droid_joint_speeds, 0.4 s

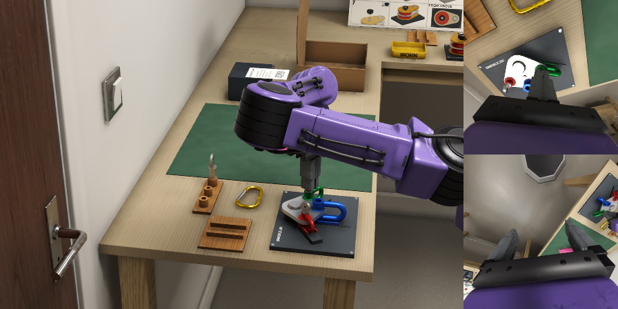R joints 150 37 73 110 101 117 -151, 345 -99 352, 0 0 -100, 0 100 0, 94. L joints 115 56 59 113 -54 -91 -83, 464 236 74, -1 0 -100, 32 -95 0, 4. Torso joints 762. Camera -700 1032 839, 79 -42 -45, -47 -88 0

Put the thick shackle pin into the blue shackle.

[0.00, 0.00, 0.00, 0.00, 0.00, 0.00, 0.00, 0.00, 0.07, 0.01, 0.01, 0.00, 0.08, -0.06, 0.02, 0.67, 0.000]
